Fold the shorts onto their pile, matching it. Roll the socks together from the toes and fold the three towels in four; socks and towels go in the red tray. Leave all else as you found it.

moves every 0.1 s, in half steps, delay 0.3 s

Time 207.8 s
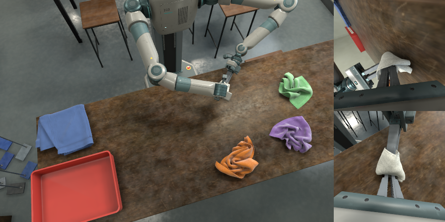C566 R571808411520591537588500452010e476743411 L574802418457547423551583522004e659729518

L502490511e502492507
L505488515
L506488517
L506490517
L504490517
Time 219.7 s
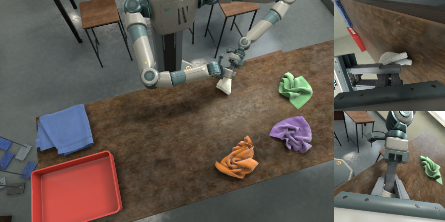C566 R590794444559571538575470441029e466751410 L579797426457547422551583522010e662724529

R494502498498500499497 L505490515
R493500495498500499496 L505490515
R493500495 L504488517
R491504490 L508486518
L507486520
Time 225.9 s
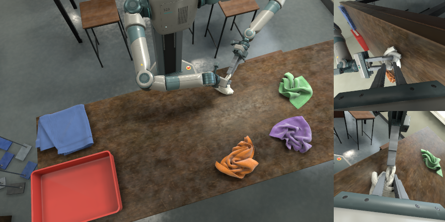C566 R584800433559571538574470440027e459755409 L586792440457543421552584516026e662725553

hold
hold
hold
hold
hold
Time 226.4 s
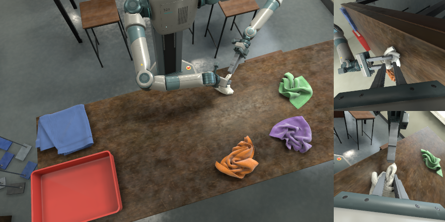C566 R584800433559571538574470440027e459756409 L587791443456540420553584513026e662728559

R498494506500500500517
R496488505
R491480501
R482472495
R478468491
R476466491
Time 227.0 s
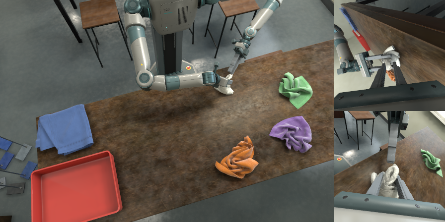C566 R584799433559571538575470440044e459755409 L587791443456541420553584513026e662728559

R478466491
R477468493
R477468493
R476468491499498502509
R476464484496496511500
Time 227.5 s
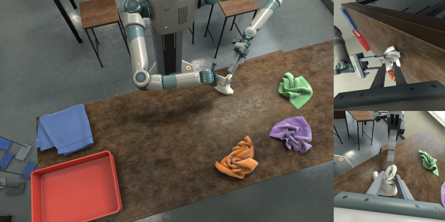C566 R580792431559571538574470440044e455752408 L587791443456540420553584513026e662728559

R476460478493494525513
R477456476490492532500
R477456476488492536509e560404500
R473456475488492536500
R471454474487492538509
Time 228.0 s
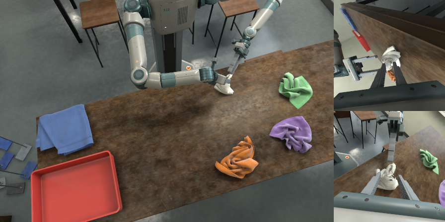C566 R575785427551577537578475443062e454744406 L587791442456541420553583513026e662728559

R471454474488490536500
R473456475489492534500
R481468482493494525500
hold
hold
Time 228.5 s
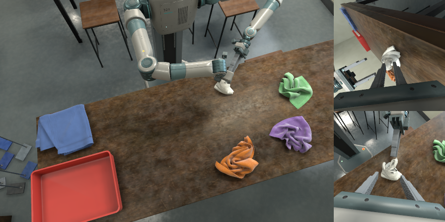C566 R570775421525591532587494450080e467724407 L587791443456540420553584513026e662728559

hold
hold
hold
hold
L505494510496500499500
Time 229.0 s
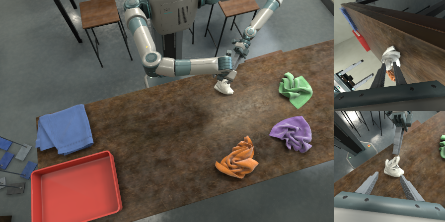C566 R568772419516594530588500452080e473718409 L587791442456541420553584513026e662728559

L509492516493502497500
R497498503 L514490520491502496500
L514490520491504496500
L514490520491504496500
L514490520491504496500
L514488520491502496500
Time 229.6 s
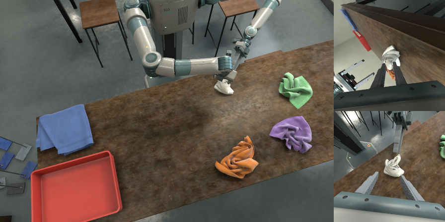C566 R568772419516594530588500452080e473718409 L589791444456538419555583510026e661730564

L515486521489502496500
L527476515485502488500
L538466508483502478500
L546456503478502472500
L547454501479500471500
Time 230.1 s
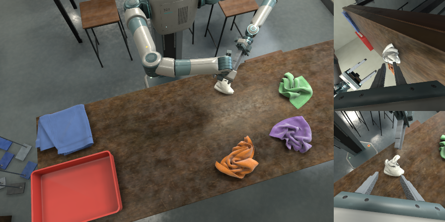C566 R568773419516594530588500452080e473718409 L592789448455533417557582502026e658735575

L548452499477500470500
L545452500477500470500
L548452499477500470500
L548450499477500470500e483520534
L548452499478500472500
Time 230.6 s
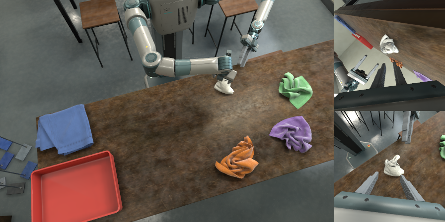C566 R568773419516594530588500452080e473718409 L602781449460529413572569490026e655734584

L545452500478500472500
L545452500478500472500
L543454499478500472500
L528468500485500479500
hold
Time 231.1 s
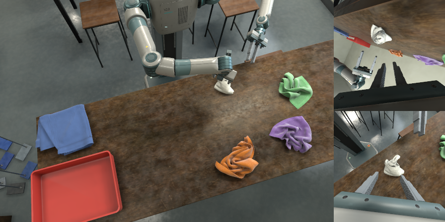C566 R568772419516594530588500452080e473718409 L614771449466522409585548480026e651738593

L499494502
R497498501
hold
hold
hold
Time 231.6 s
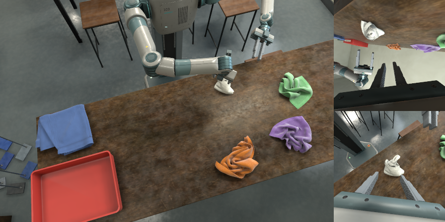C566 R568773419516594530588500452080e473718409 L620765449468518407591533475026e648742596

L497498501499500497500
L499498502497500492500
L499498502497502486500
L500498500495502481500
L500498500494504476500
L502498501492504471500
L504498501491504467500
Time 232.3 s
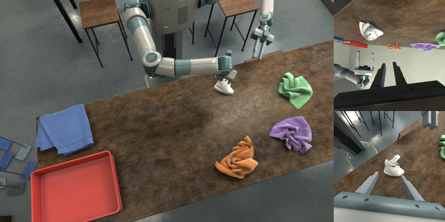C566 R568773419516594530588500452080e473718409 L620765449469518407593528474026e648743596

L504498501490504460500
L504498500488506454500
L504500500487508450500
L507500498486508447500
L509498499486508443500
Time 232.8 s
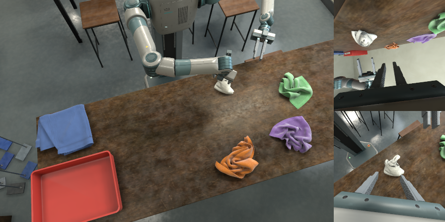C566 R568773419516594530588500452080e473718409 L621765449471519406596502470026e648742596

L509496499483508438500
L509496499484510431500
L510496497481510426500
L511494498480512424500
L511494498480512419500
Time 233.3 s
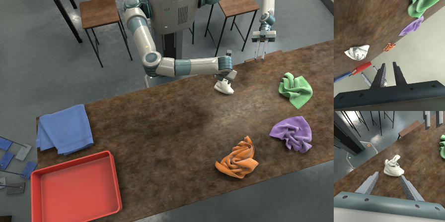C566 R568773419516594530588500452080e473718409 L624766448473521406584458467026e648741596

L514494497481512416500
L514492497481512411500e504492495
L514490497480514409500e501498496
L514488497479514404500
L515486495478516401500
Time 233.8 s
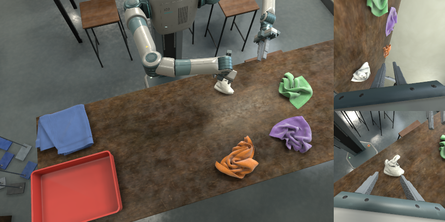C566 R568773419516594530588500452080e473718409 L627765447478522405545416470026e649740596

L515486495479516398500
L515484495478516395500
L514480497478516391500
L514478497479516389500
L514478497479516387500
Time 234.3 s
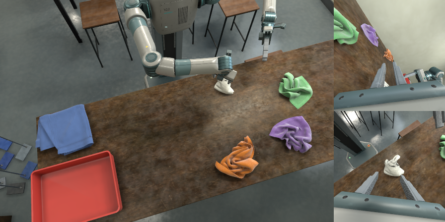C566 R568772419516594530588500452080e473718409 L631763446483521404463408486026e649739595

L512478496479516383500
L512476496480516381500
L510474497478516378500
L508472497478516378500
L505472498479516376500
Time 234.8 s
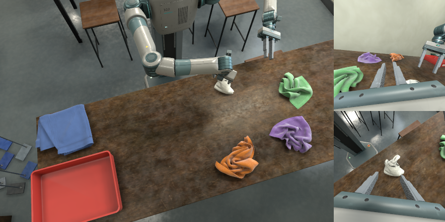C566 R568773419516594530588500452080e473718409 L635759445488518402404472507026e649737595

L503472497480514374500
L501472496480514374500
L501470498481514372500
L499470497481514372500
L496472499481512372500
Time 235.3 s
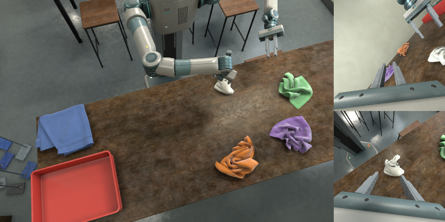C566 R568773419516594530588500452080e473718409 L637753443490513401425564515026e650736595

L496472499481512372500
L494474500481512372500
L494476500481510372500
L492476499479510372500
L489478500481510372500
